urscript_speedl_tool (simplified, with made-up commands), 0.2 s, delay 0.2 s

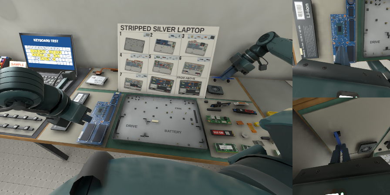R 411 368 508, -46 89 5, -12 0 -99, 8. L -203 337 225, 13 94 31, 93 0 -36, 0. Base. Head -20 46. Camera 400, 0 72 70, 100 0 0

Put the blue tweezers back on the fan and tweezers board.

right: speedl(in_tool([0.004, 0.000, 0.002, 0.00, 0.00, 0.00]), a=5)
right: rq_move(254)
left: speedl(in_tool([0.000, 0.000, 0.000, 0.00, 0.00, 0.00]), a=5)
left: rq_move(254)
set_base([0.000, 0.000, 0.00])
set_head([0.00, 0.00])
